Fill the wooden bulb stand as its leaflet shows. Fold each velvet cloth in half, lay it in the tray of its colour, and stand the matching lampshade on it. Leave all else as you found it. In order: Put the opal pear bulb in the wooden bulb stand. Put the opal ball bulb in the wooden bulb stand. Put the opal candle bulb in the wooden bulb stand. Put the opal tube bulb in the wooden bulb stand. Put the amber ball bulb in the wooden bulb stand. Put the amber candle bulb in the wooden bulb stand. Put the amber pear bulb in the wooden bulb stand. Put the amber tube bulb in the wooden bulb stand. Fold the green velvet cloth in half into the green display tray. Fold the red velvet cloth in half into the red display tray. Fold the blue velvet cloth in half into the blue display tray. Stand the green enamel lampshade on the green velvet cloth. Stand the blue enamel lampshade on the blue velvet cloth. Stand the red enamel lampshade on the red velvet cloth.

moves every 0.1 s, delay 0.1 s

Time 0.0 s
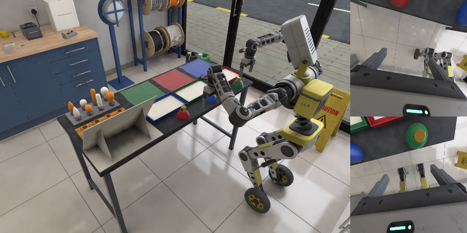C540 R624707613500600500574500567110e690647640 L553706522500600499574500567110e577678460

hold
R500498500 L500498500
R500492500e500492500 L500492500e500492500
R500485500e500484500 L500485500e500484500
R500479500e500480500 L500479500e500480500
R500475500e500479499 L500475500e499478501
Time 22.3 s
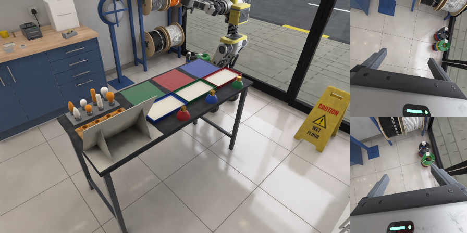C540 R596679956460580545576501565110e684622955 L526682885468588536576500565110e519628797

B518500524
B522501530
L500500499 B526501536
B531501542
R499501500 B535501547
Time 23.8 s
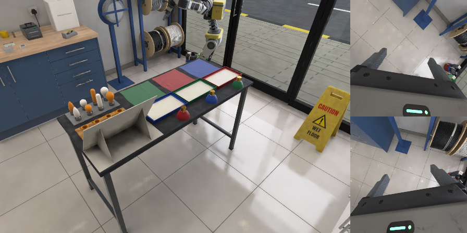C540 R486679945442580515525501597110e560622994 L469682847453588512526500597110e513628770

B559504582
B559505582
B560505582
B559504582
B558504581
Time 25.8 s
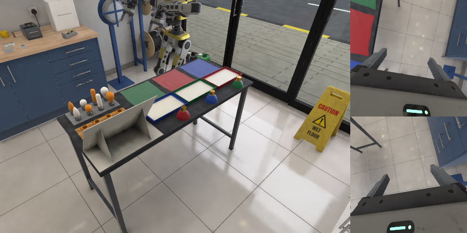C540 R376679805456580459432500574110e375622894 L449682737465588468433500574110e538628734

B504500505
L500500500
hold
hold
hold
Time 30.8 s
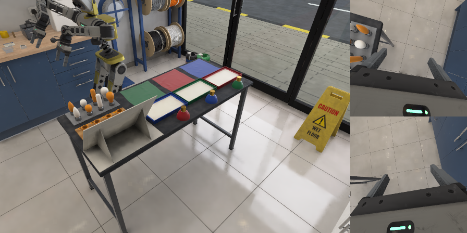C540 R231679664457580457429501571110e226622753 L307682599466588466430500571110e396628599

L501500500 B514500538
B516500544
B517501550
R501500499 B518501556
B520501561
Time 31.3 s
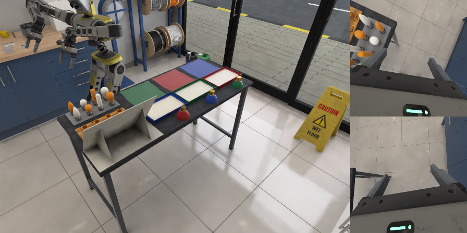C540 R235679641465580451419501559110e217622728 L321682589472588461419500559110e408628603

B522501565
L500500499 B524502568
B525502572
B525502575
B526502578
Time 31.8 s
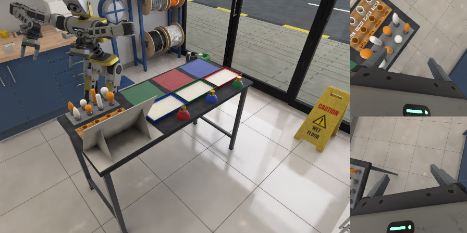C540 R250679606478580444407500536110e210622686 L346682578483588455407500536110e427629614

B527502580
L501501500 B527502581
B527502581
B527502582
B528502582
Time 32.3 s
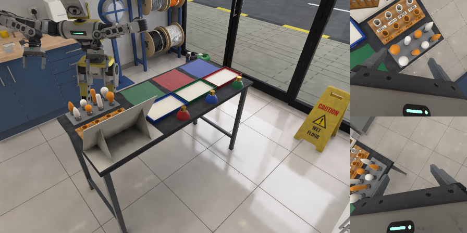C540 R279679571497580440400500506110e216622634 L379682574497588452400500506110e445629633

B528502581
B527502580
B526502578
B525502575
B524502572
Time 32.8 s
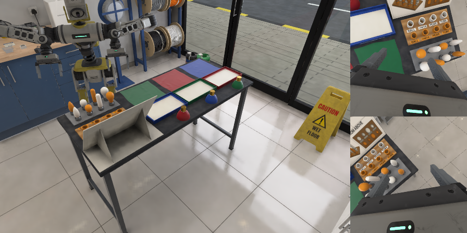C540 R317679546516580442403500475110e238622587 L412682580512588453403500475110e456629657

B523501569
B522501565
B520501560
B519501555
L499500500 B517501550
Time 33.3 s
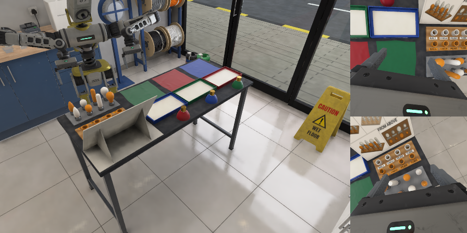C540 R354679536530580448413500450110e267622554 L437682593524588458413500451110e459629678

R499500500 B515501545
B513500539
L500499500 B511500533
B509500527
B507500520
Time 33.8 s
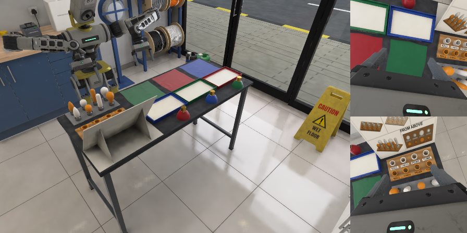C540 R378679534538580454423500437110e289622538 L450682604530588463422500437110e459629692

L500500500 B505500513
R499500500 L499500499 B502500507
hold
hold
hold
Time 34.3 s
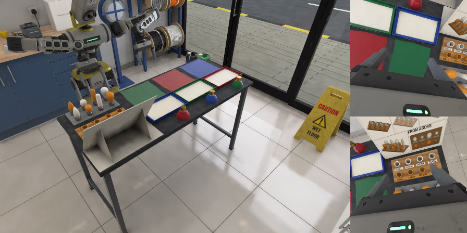C540 R384679534541580455426500433110e296622534 L453682607532588464425500433110e458628695

hold
R499504508503500502500
R498509518506500505493
R497514526508500508500
R496518532510500509495
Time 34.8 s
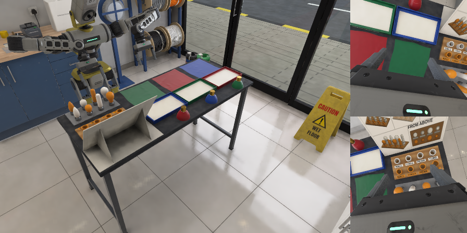C540 R384681538538583459426501433103e298621534 L453682607532588464425500433110e458628695

R495518535511500510500
R495518535511500510496
R496518535512499510500e523498501
R495517535512499510495
R495517535511500510500
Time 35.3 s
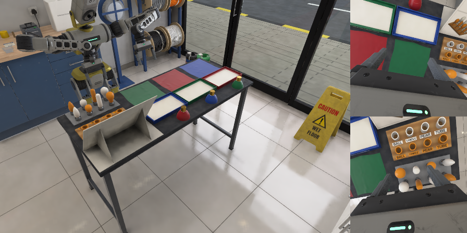C540 R381691557521595477426500433094e310620534 L453682607532588464425500433110e458628695

R495517534511500510497
R496515530510500509500
R497512525509500507500
R497509519507500505500
R498506513504500503500
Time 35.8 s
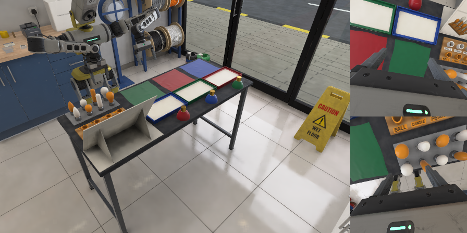C540 R379699574503600496426500433086e322623534 L453682607532588464425500433110e458628695

R499503507502500502500
hold
hold
hold
R499508502500500500496
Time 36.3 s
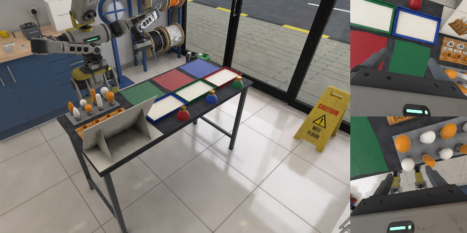C540 R378701578500600500426500433086e325624534 L453682607532588464425500433110e458628695

R498518504500500500492
R498526506e510509499
R498531507e513511500
R498534506e514517499
R498534504e513518499
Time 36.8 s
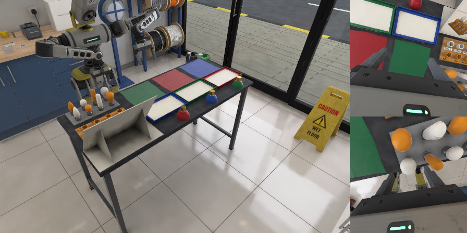C540 R377713581500600500426500433078e329629534 L453682607532588464425500433110e458628695

R499530502500499499500
R500525501
R500519500
R500514500
R500507500
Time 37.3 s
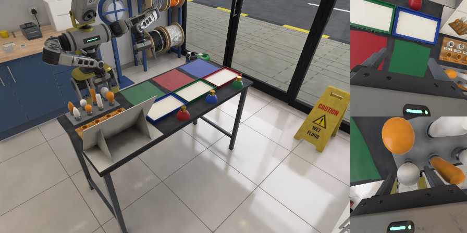C540 R377728581500600500426500432078e334638534 L453682607532588464425500433110e458628695

hold
hold
R500500500500500500496
hold
hold
R500500500500500500496
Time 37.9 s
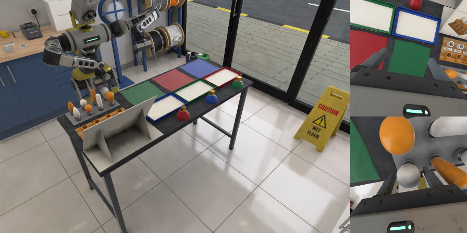C540 R377729582500600500426500432074e335639534 L453682607532588464425500433110e458628695

hold
R500500500500500500496
hold
R500500500500500500496
hold
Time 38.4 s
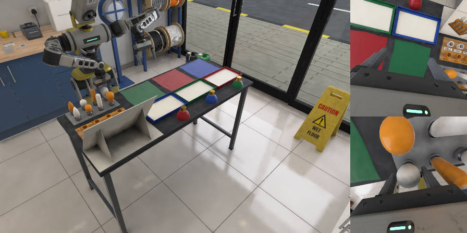C540 R377729582500600500426500432066e335639534 L453682607532588464425500433110e458628695

R500500500500500500496
hold
R500500500500500500496
hold
R500500500500500500496
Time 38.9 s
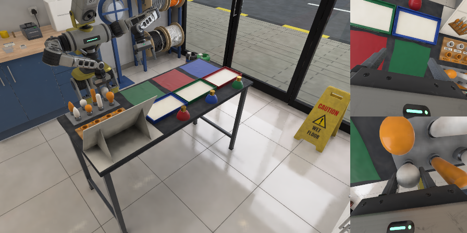C540 R377729582500600500426500432055e335639534 L453682607532588464425500433110e458628695

hold
R500500500500500500496
R500500500500500500505
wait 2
R500490500
R500478500
R500468500
R500462500
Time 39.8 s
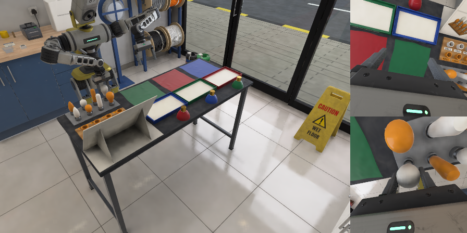C540 R377722582501600500426500432054e333636534 L453682607532588464425500433110e458628695

R500459500e487475503
R500458500e486474504
R500458499500501501500
R501461494
R503472481
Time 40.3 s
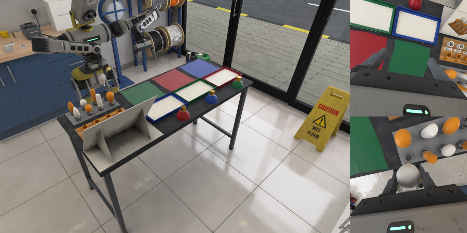C540 R377699581500600500426500433054e326623535 L453682607532588464425500433110e458628695

R505485468
R507494461
R508499459
R508501459e489506496
R507500459e491505497
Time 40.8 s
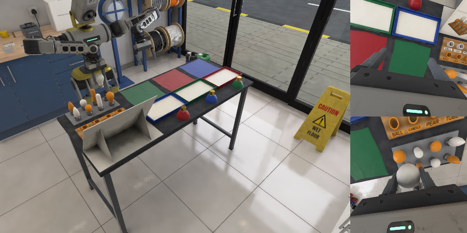C540 R380693562500600501426500433054e316624533 L453682607532588464425500433110e458628695

R507499459e493506497
R507500459e497505498
R507501458
R507500459
R507500459
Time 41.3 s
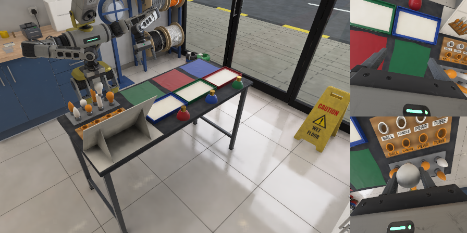C540 R384693539500600501426500433054e313628531 L453682607532588464425500433110e458628695

R508500459
R508500459
R507500459
R507501459
R507505461
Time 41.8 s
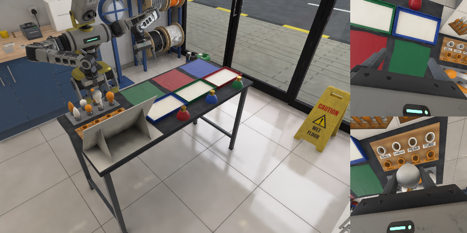C540 R389693516500600501426500433054e317632531 L453682607532588464425500433110e458628695

R507516467
R505527475
R503536486e511516499
R501539495e506515499
R500536500
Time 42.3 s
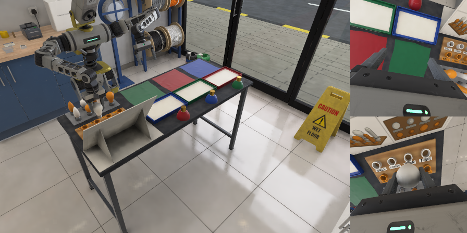C540 R391707502500600500426500433054e326640531 L453682607532588464425500433110e458628695

R500531501
R500523500
R500516500
R500508500
hold
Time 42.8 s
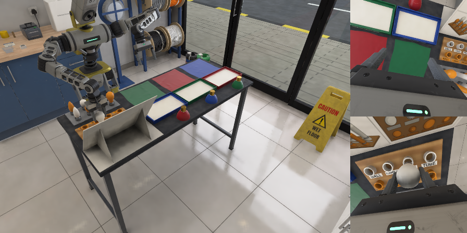C540 R391720502500600500426500433054e327647530 L453682607532588464425500433110e458628695

hold
R500500501
R500501501
R500503501
R500505501
R500506501500499500500
R500505501
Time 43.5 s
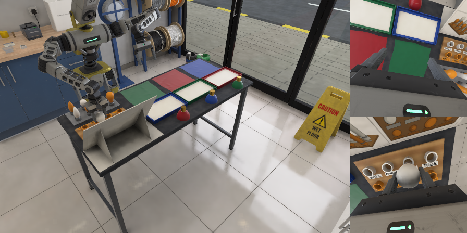C540 R391722503500600500426500433054e327648530 L453682607532588464425500433110e458628695

R500505500
R500506500
R500506500
R500505500
R500505500
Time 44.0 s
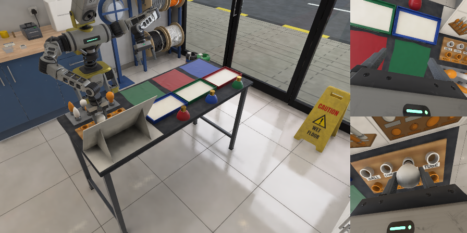C540 R391725503500600500426500432054e328649530 L453682607532588464425500433110e458628695

R500505500
R500505500
R500506500
R500506500
R500505500
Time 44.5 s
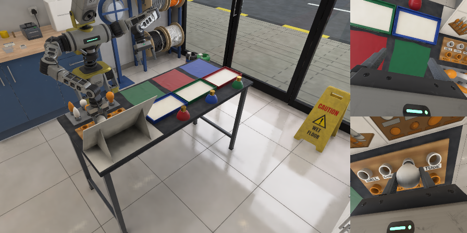C540 R391728503500600500426500432054e328651530 L453682607532588464425500433110e458628695

R500504500
hold
R500503500
hold
R500500500
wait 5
R500500500500500500515
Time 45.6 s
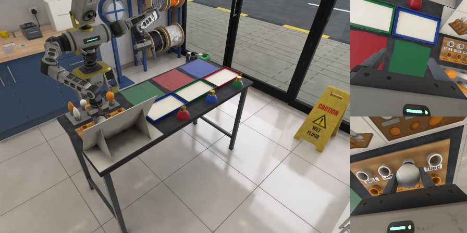C540 R391729503500600500426500432054e328652530 L453682607532588464425500433110e458628695

hold
hold
hold
hold
R500490500
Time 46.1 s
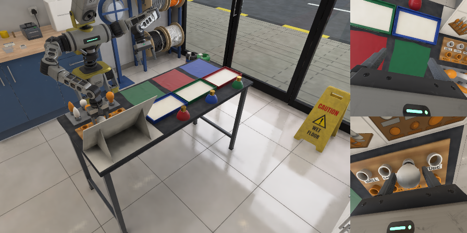C540 R391729503500600500426500432069e328652530 L453682607532588464425500433110e458628695

R500479500
R500468500
R499461502
R494462507501500500500
R488469514
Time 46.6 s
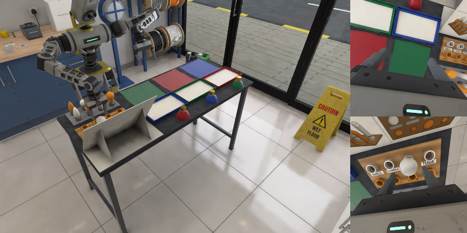C540 R391714504500600500426500432069e326645530 L453682607532588464425500433110e458628695

R481482523
R475494530
R473500532e467491499
R472501532500500500497
R473500533
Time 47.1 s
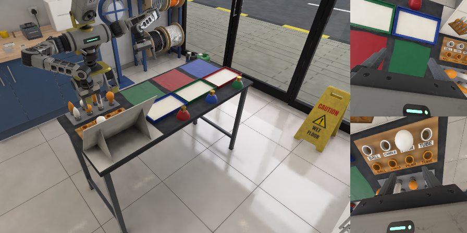C540 R378707518500600500426500432069e310638529 L453682607532588464425500433110e458629695

R473500532
R473501532
R472501533
R472500533e475499505
R473500532e478498506
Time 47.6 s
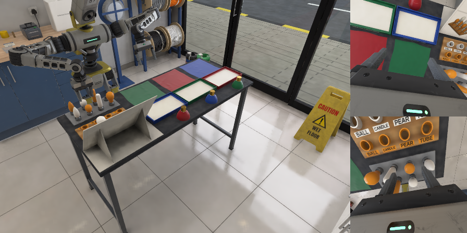C540 R363707536501600500426500432066e294637530 L453682607532588464425500433110e458629695

R473500532
R473502531
R477512527
R483523521
R490533512
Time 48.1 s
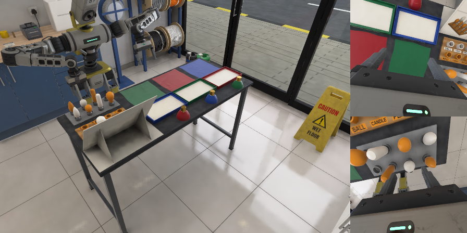C540 R349711552501600500426500432066e281639533 L453682607532588464425500433110e458629695

R497538504
R500536501e512511495
R500531500e511509496
R500523500e504510497
R500516500e502514499
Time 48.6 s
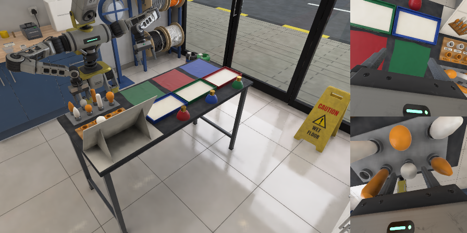C540 R347729555500600500426500432066e285646531 L453682607532588464425500433110e458629695

R500508499
hold
R500500500
hold
R500500500500500500496
hold
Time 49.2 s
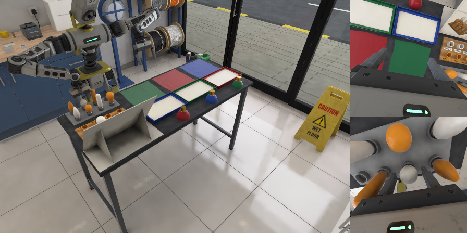C540 R347732554500600500426500433066e285649530 L453682607532588464425500433110e458628695

hold
R500500500500500500496
hold
R500500500500500500496
hold
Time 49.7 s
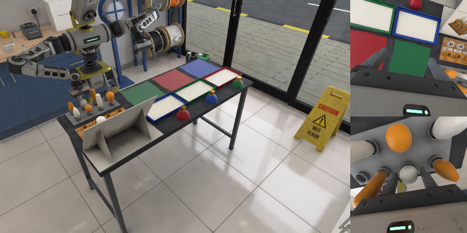C540 R347732554500600500426500433054e285649530 L453682607532588464425500433110e458628695

R500500500500500500496
hold
R500500500500500500496
hold
R500500500500500500496
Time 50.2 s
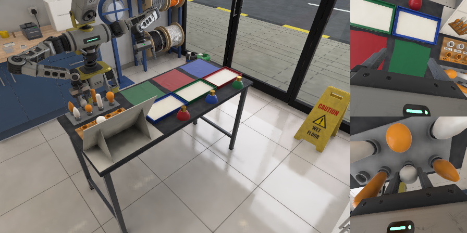C540 R347732554500600500426500433046e285649530 L453682607532588464425500433110e458628695

hold
R500500500500500500496
hold
R500500500500500500496
hold
R500500500500500500505
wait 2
R500489500
R500477500
R500467500
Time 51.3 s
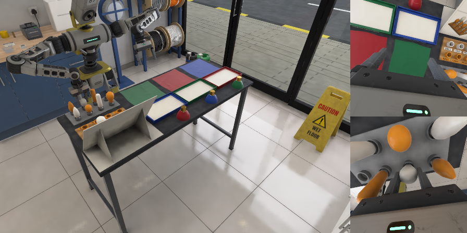C540 R347729554500600500426500433044e284649531 L453682607532588464425500433110e458628695

R500460500
R500456500
R501456500
R505458499
R512462496e510481500
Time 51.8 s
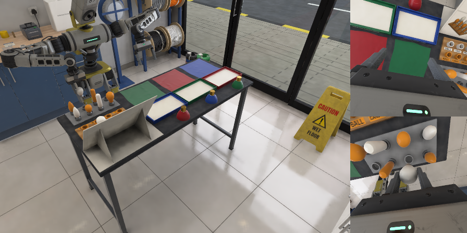C540 R348706554501600500426500433044e279642533 L453682607532588464425500433110e458628695

R525476491
R536491487
R541498486
R543500485500500500500
R542500485e541495496
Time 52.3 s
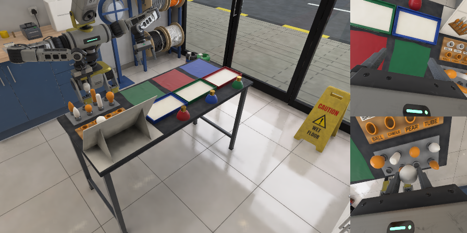C540 R365697548499600501426500432044e293634530 L453682607532588464425500433110e458629695

R542500485e539494499
R542501485
R542501485
R542500485
R542500485
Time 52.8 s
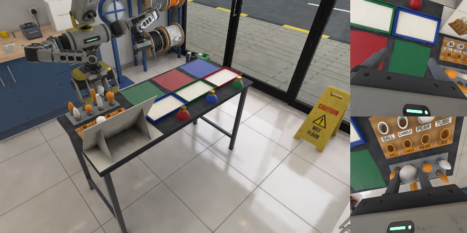C540 R388697540499600501426500433044e316633530 L453682607532588464425500433110e458628695

R542500485
R542500485
R542501485
R541503485
R534514487
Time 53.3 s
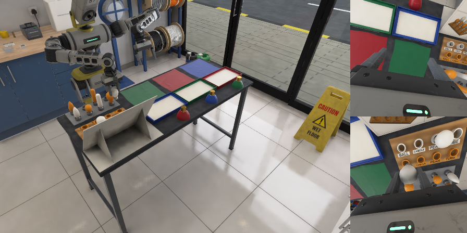C540 R412697533499600501426500433044e338636536 L453682607532588464425500433110e458628695

R525527490
R513537493
R504542497
R500540499
R500533499
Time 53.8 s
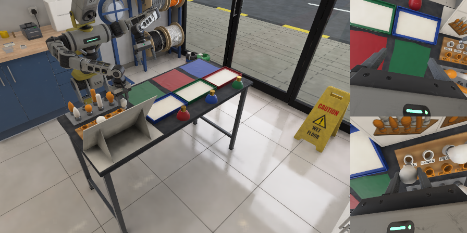C540 R421715530499600501426500433044e351647542 L453682607532588464425500433110e458628695

R500525500
R499517500
R499509500
hold
hold
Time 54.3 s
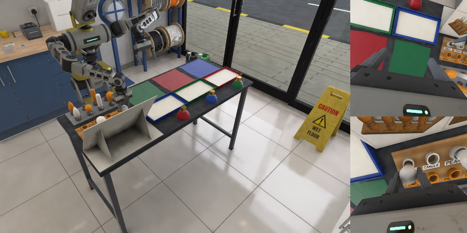C540 R421725530500600500426500433044e352654543 L453682607532588464425500433110e458629695

hold
R500500499
R501502499
R501504500
R500505500
R500506499e501498502
R500506500e500501501
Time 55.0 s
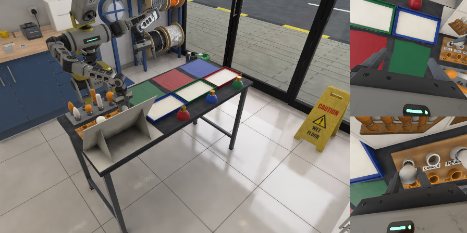C540 R421726529500600500426500433044e352655543 L453682607532588464425500433110e458629695

R500506500e500502501
R500506500e499503501
R501504500
R500506501
R500506500
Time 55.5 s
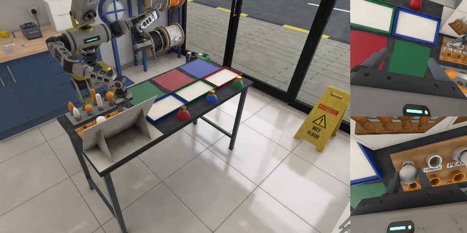C540 R421730529500600500426500433044e353656544 L453682607532588464425500433110e458628695

R500505499
R500505499
R500504500
R500503500
R500502500
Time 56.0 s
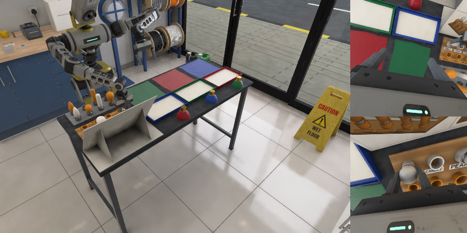C540 R421732529500600500426500433044e354658544 L453682607532588464425500433110e458628695

hold
hold
R500500500
hold
hold
hold
R500500500500500500515
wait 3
